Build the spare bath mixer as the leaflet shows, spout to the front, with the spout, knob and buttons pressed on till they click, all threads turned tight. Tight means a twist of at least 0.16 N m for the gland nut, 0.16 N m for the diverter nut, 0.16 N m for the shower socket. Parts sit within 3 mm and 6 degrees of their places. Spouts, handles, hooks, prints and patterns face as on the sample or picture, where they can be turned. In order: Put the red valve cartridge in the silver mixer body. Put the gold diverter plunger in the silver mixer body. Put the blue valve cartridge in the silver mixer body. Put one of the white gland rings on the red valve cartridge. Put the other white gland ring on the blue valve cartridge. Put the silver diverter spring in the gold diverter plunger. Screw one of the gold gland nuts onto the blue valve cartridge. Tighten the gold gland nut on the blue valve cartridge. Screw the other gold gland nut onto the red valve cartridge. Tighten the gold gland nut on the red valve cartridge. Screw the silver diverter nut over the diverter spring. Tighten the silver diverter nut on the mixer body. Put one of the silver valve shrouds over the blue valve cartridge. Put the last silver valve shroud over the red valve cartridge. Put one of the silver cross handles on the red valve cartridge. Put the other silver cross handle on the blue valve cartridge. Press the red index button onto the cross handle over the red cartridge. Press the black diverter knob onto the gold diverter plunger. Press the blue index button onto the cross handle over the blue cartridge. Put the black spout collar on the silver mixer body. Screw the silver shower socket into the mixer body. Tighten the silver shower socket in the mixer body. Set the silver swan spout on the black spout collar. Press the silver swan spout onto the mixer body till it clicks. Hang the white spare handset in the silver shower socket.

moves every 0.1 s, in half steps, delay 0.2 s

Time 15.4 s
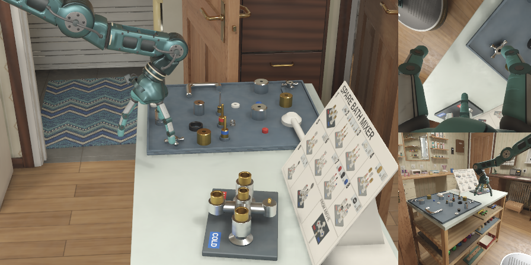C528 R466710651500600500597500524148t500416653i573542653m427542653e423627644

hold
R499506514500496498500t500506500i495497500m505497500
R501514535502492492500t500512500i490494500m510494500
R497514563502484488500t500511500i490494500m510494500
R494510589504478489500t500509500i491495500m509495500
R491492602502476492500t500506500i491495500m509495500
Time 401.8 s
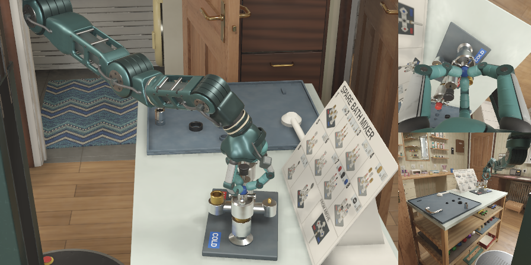C528 R524698557500600500400500508013t500485637i513507637m487507637e460649605

Rt500498500
Rt500497500i502501500m498501500
R500498500t500497500i503502500m497502500
R500486500t500495500i504503500m495503500
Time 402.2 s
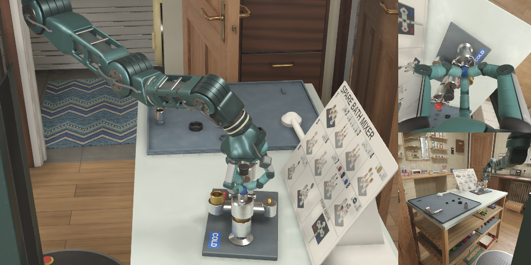C528 R524698557500600500400500508014t500484637i513508637m487508637e460649605

R500476500t500497500
R500480500
hold
hold
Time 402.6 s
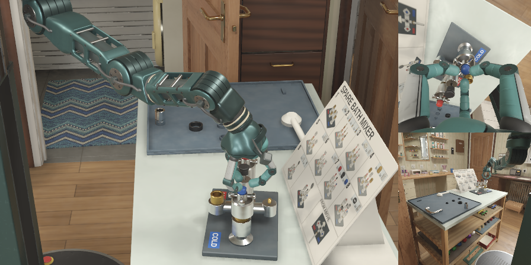C528 R524694557500600500400500508024t500479637i517510637m482510637e461648604

hold
Rt500497502i502501502m498501502
Rt500484511i514508511m487508511
Rt500463518i534519518m467519518
Rt500449513i547527513m453527513
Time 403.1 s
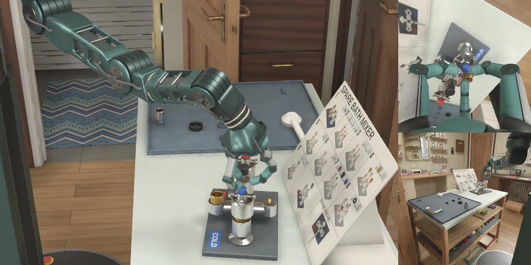C528 R524694557500600500400500508033t500474641i521512641m478513640e461648604

Rt500454504i541524504m459524504
Rt500472498
hold
hold
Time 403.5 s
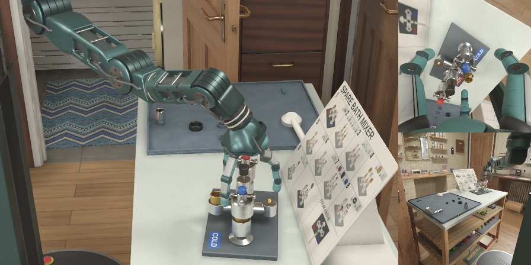C528 R524694557500600500400500508145t500419654i570540654m430540653e461648604

hold
R509492520500494500500t500511500i496498500m504497500
R521482541500488502500t500514500i491495500m509495500
R536474567498480502500i490494500m510494500
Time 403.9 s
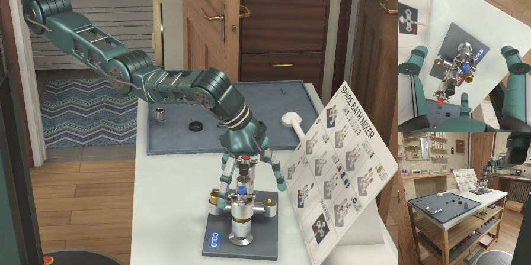C528 R525693558500600500400500506148t500418653i572541653m428541653e461648605

R547472585496476502500t500506499i491495499m509495499
R547482597498474500500t500504500i491495500m509495500
R545490601500474500500t500504500i491495500m510494500
R537500605502474500500t500505500i490494500m510494500
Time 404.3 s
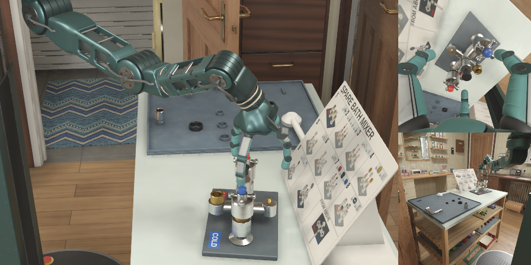C528 R533688575499600498401499490120t500431653i559534653m441534653e467651613

R529506607502472500500t500507500i490494500m510494500
R519516607502472500500t500508500i490494500m510494500
R511522608502474502500t500508500i490494500m510494500
R503528608504474502500t500508500i490494500m510494500
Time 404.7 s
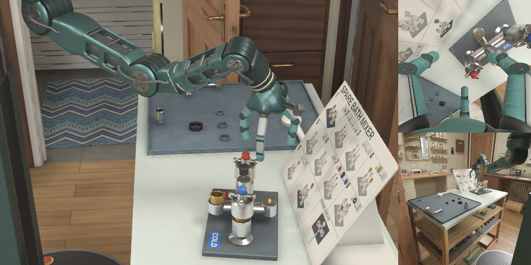C528 R540689595500600498404499472099t500438653i549528653m452528653e471657621

R497532608504474502500t500508500i490494500m510494500
R487536606504474502500t500508500i490494500m510494500
R481536605504474504500t500510500i495497500m505497500
R475536603502474504500t500512500i496497500m504498500
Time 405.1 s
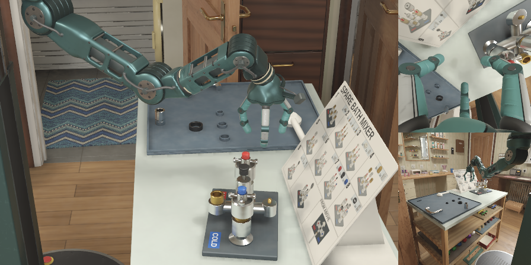C528 R539696621499600500412499452071t500449653i535520653m465520653e471671635

R471536601502476502500t500512500
R465534599502476502500t500506499i489494497m511494497
R459532599502476502500t500502500i499499500m501500500
R453532598502474502500t500502500
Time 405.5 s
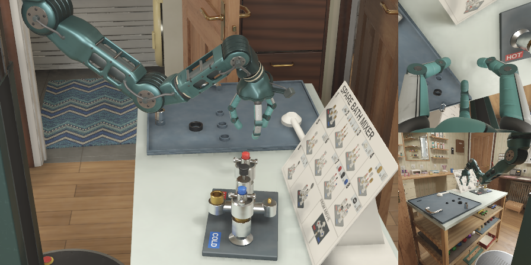C528 R533704643497600501423498436054t500463653i530517652m470517652e468682646

R449530596502476502500
R445528594502476502500
R441526592502476502500
R439524588502476500500
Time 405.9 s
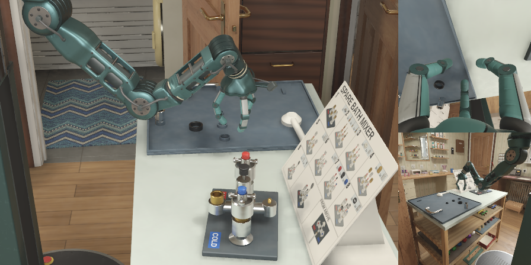C528 R522710664496600501436498423054t500464652i530517653m470518653e461692657

R435522586502476500500
R431520582500476498500
R428520578500476498500
R438518564500476496500
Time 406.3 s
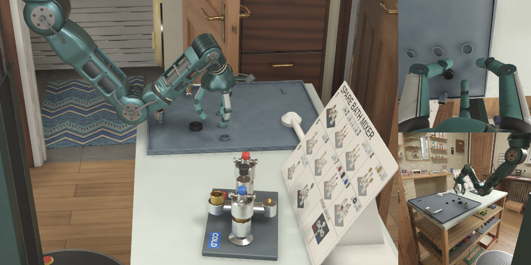C528 R508715683497600500451499413054t500464652i530518653m469518653e451700666

R451516548500478496500
R473518527502484498500
R492522508502490500500
R500518500
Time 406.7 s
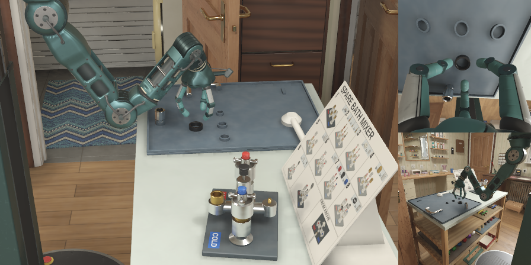C528 R498719694500600500465500406054t500464652i530518653m469518653e443705670

R502510500
hold
hold
hold
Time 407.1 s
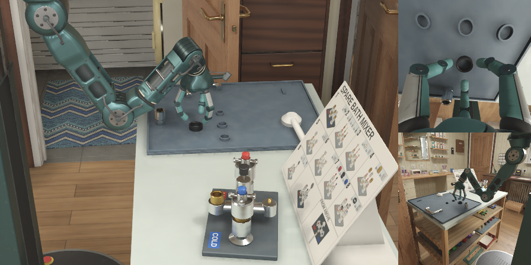C528 R498722694500600500467500406054t500464652i530518653m469518653e441706670

R496518500
R494536500
R494536500
R498524500
R500514500
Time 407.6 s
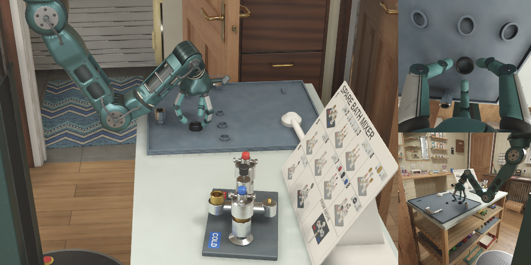C528 R497727694500600500467500406054t500464652i530518653m469518653e438708669

R500506500
R500502500
hold
hold
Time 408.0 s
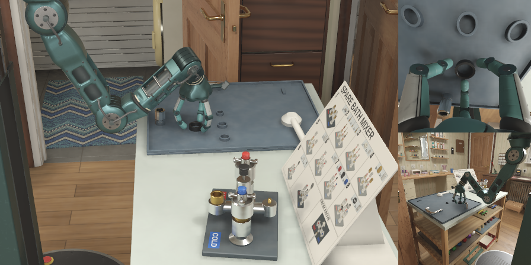C528 R497729694500600501467500406054t500464652i530518653m469518653e437708669

Rt500505500i495497500m505497500
hold
Rt500505500i495497500m505497500
Rt500505500i495497500m505497500
Rt500505500i495497500m505497500
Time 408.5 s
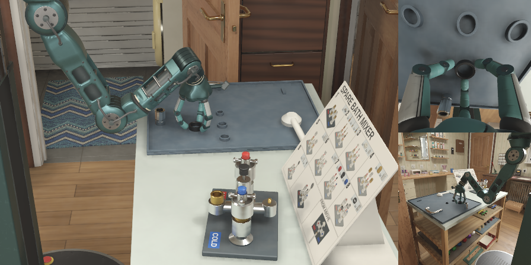C528 R497729694500600501467500406044t500469652i526515653m474515653e437708669

Rt500505500i499500500m501500500
Rt500502499i496498498m504498498
Rt500505498i491495496m508495496
Rt500507497i488493495m512493495
hold
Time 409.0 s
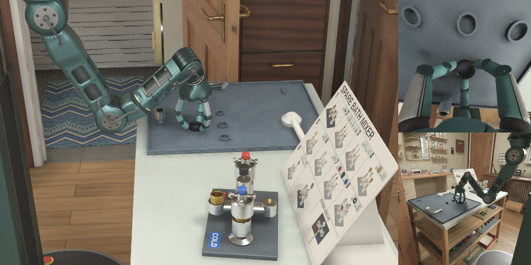C528 R497729694500600501467500406040t500473653i525514653m475515653e437708669

R500494500
R500484498
R502472494500504498500
R508464486500508498500
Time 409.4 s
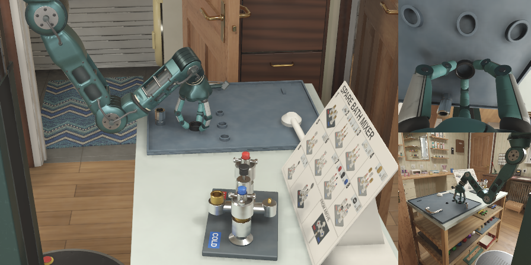C528 R497728694500600501467500406038t500473652i524514652m476514652e437708669

R517462465500514498500
R528462439500518498500
R539464419500518496500
R543468409502518496500
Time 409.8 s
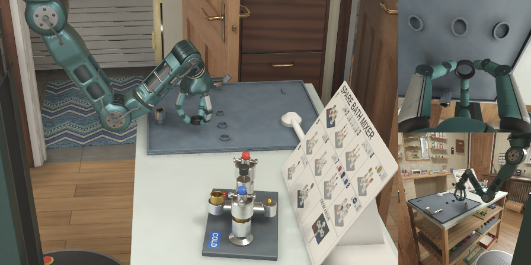C528 R499721688502600501460501408038t500473652i524514652m476514652e442706667

R543470403502518496500
R543470401500518496500
R541470401500518496500
R537468401500518496500
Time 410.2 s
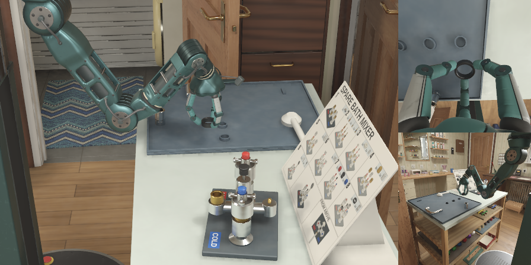C528 R509714668505600502448504415038t500473652i524514652m476514652e450701657

R531466399502516496500
R527464397502516496500
R521462397500516496500
R517462399500514496500
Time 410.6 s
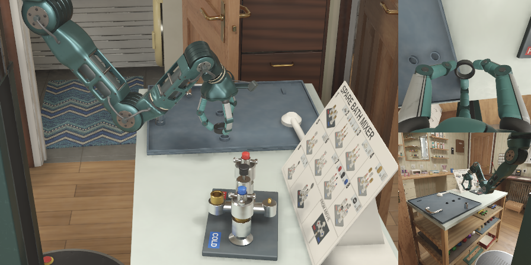C528 R516707647507600502437506422038t500473652i524514652m476514652e455694645

R511462398502514498500
R505460398502514498500
R499460396500514498500
R493464396500514498500
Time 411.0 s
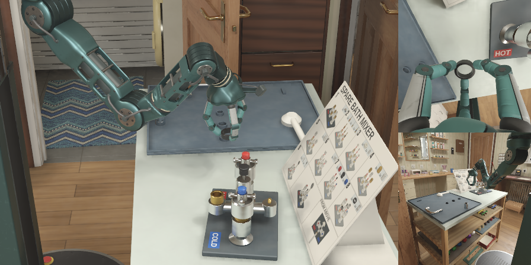C528 R519700627509600502430508429038t500473652i524514652m476514652e458688635

R487468394502512498500
R481476395502510500500
R475492397500508504500
R469514401498506508500
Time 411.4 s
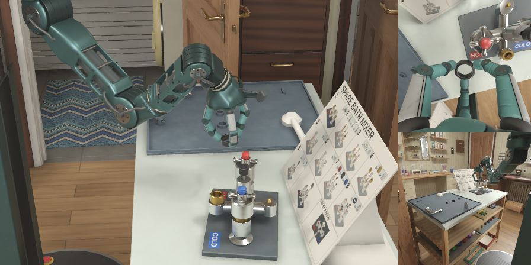C528 R518691602511599503423510437038t500473652i524514652m476514652e457677618

R471540413496504510500
R480566431496502510500
R491572456496502510500
R495560480496502508500
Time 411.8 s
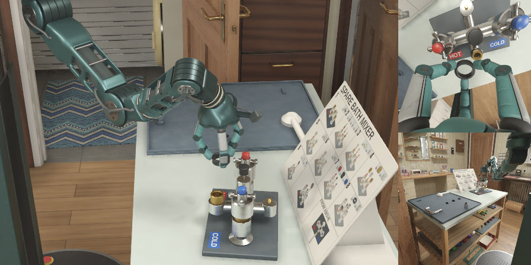C528 R511696581505600502420505440038t500473652i524514652m476514652e454672610

R500538496
R502518500
R500506500
hold
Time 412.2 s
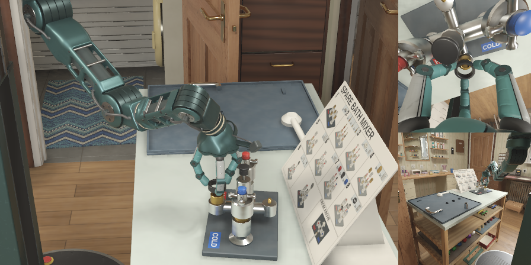C528 R511708577500600501420500441038t500473652i524514652m476514652e453673611

hold
R500506500502500502500t500507497i489495496m511495496
R500512500504500504500
R500514498
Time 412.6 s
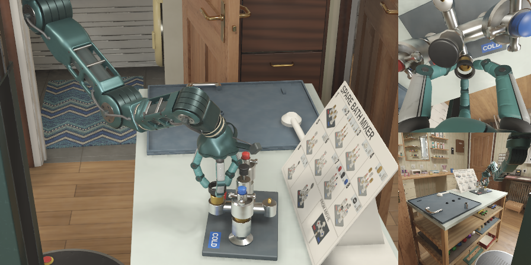C528 R510709577500600501420500441038t500473652i524514652m476514652e453673611

R500512498
R500508500
hold
hold
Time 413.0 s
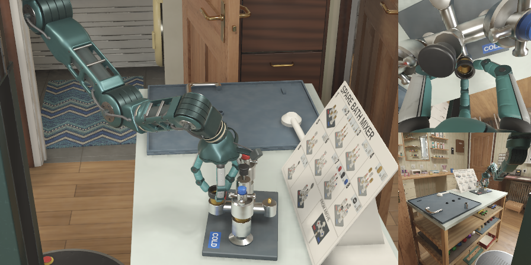C528 R510711577499600502420500441038t500473652i524514652m476514652e453673610

hold
R500508500
R500518500
R500518500
R500514500
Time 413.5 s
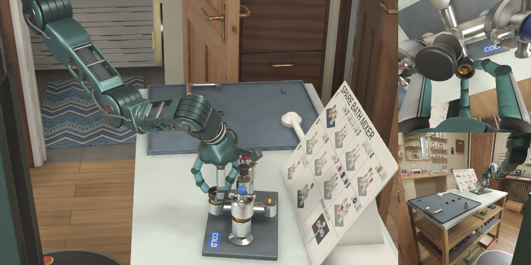C528 R510713577499600502419500441038t500473652i524514652m476514652e453673611

hold
R500504502i489495496m511495497
Ri489495496m511495497
Ri489495496m511495496
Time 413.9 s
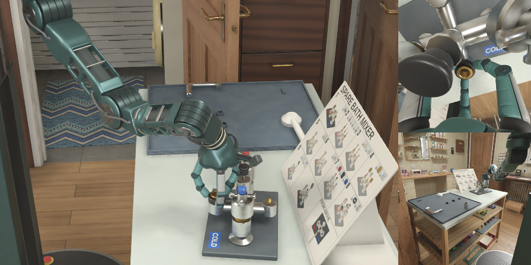C528 R511715577499600502420500441038t500473652i524514652m476514652e453674611

Ri489495496m511495496
Ri489495496m511495496
Rt500505498i491496497m508496497
Rt500502499i497499499m503499499
R500500500500502500500t500499500i501500500m499500500
R500498500500500500500t500499500i501501500m499501500
R498496500t500498500i502501500m499501500
R500486500t500498500i502501500m498501500
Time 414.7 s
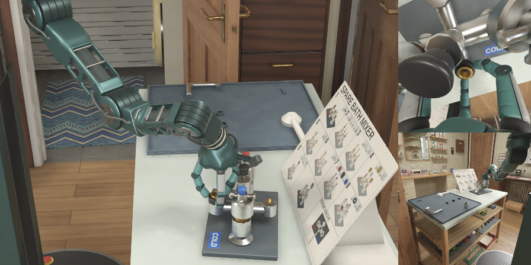C528 R511715577499600502419500441041t500472652i525514653m475515653e453674611

R500476500t500497500i502501500m498501500
R500480500i502501500m497502500
Rm498501500
hold
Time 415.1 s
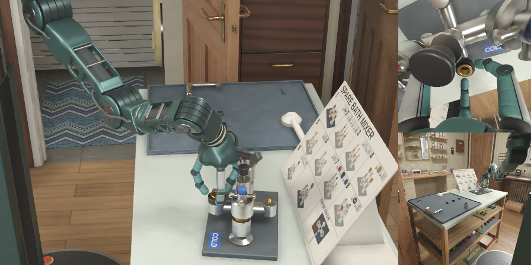C528 R511712577499600502420500441046t500469652i527516653m473516653e453673611

R500500500t500499501
R500498500
R500488500t500499500m500500499e502488500
R500472500e502472500
R500458500e502458500
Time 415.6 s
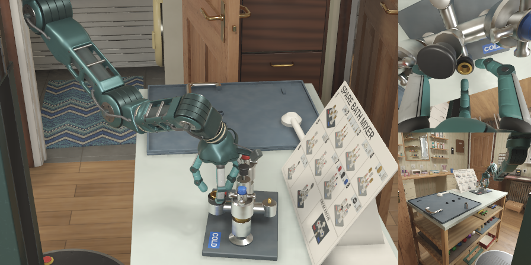C528 R510710577499600502419500441049t500467653i528516653m471517653e453672611

R500454502e502454500
R500456502e500456500
R500468500e500462500
R500484500
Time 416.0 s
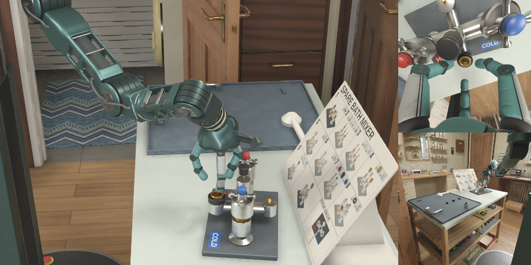C528 R511701577499600502420500441049t500467652i528516653m471517652e453663611

hold
R500500500
hold
hold
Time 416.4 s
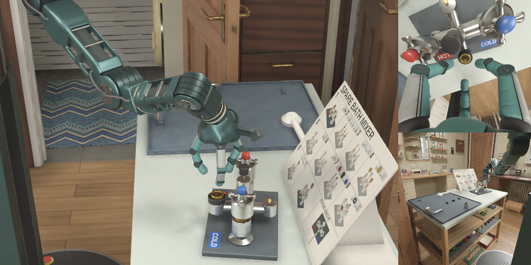C528 R511699577499600502420500441049t500467652i528516653m471517652e453661611

R499488518500496498500t500502500i498499499m501499500
R499476540500494496500i496498499m502499500
R500472568498492494500t500505498i492495497m507496498
R503476588498490492500t500500501i499500500m501500500
R505496602500486492500t500503499i497498499m503498499
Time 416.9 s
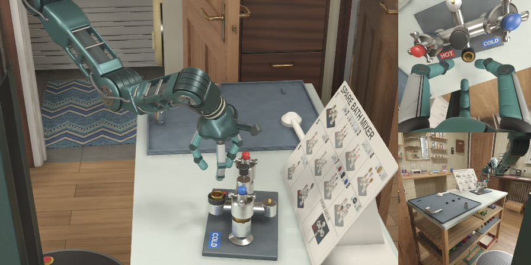C528 R510696581500600502421501439046t500468652i527515652m472516652e453663612

R503514606500486494500t500499501i503502501m498501501
R501526606500488496500i503502501
R497532604500486496500
R491534604500486496500
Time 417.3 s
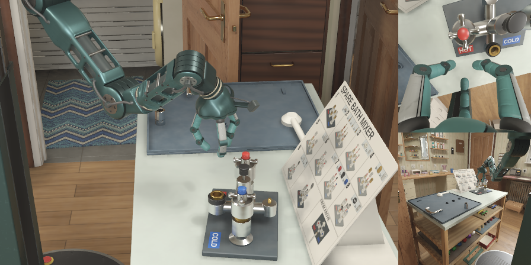C528 R511695601506600501427505432040t500471652i523513651m475514651e452674624

R485532605500486498500
R479528603500484498500
R475528601500482498500
R471526601502482498500
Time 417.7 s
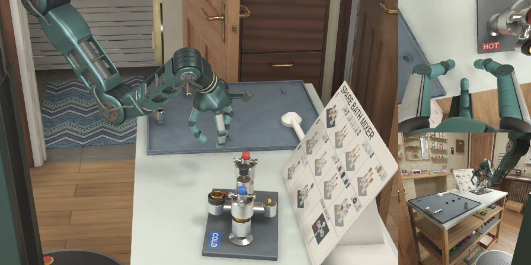C528 R509703627509600500435506424044t500470652i526515652m474515652e446687640

R465522601502482500500
R461518599502482500500
R457516597502482500500
R453516598502482500500
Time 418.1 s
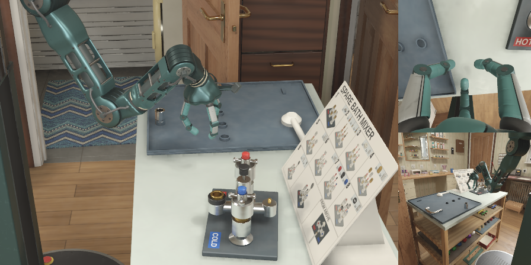C528 R503707646510599501445507417044t500470652i526515652m474515652e440693649

R451512596502480500500
R447510594502480502500
R443508592502478502500
R441504590502478502500
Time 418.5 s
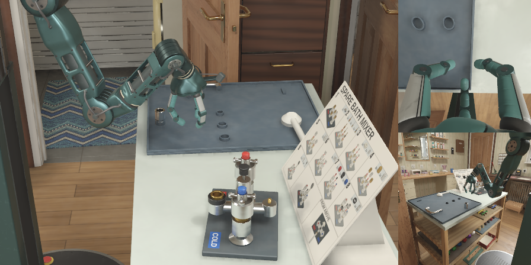C528 R492711670510599504459508409044t500470652i526515652m474515652e429699660

R439502588502478502500
R437502586504476502500
R440502580504474502500
R454502563502476502500
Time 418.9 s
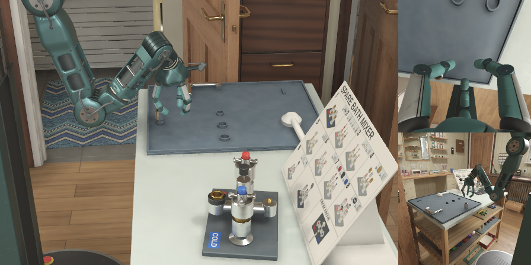C528 R479712689508599506474508404044t500470652i526515652m474515652e421701666

R467502543502478502500
R483510523502486502500
R494518508502492500500
R500516500
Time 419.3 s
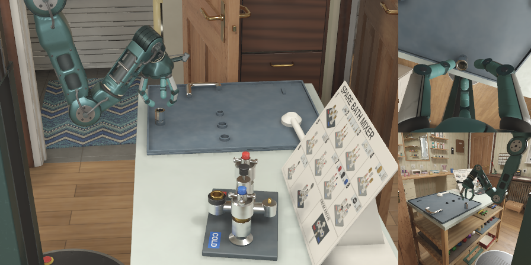C528 R470712701506599508491509401044t500470652i526515652m474515652e418702668

R502508498500500500500
hold
hold
hold
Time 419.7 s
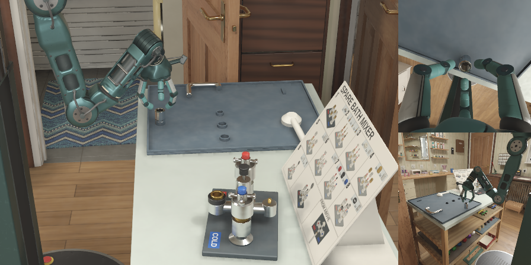C528 R469715702506599508493509401044t500470652i526515652m474515652e416702668

R498518500
R496536498
R496536498
R498524498
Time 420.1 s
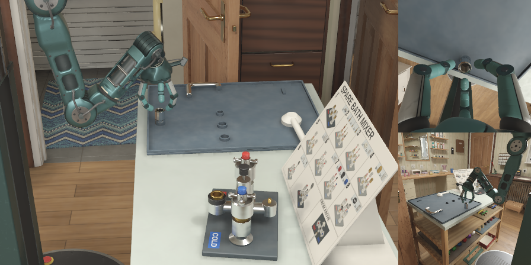C528 R469719702506599508493509401044t500470652i526515652m474515652e413703667

R500514500
hold
R500502500
hold
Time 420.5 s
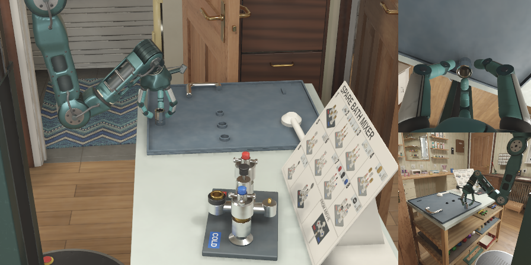C528 R469722702506599508493509401044t500470652i526515652m474515652e411703666

hold
hold
Rt500505500i496498500m504498500
hold
Rt500505500i496498500
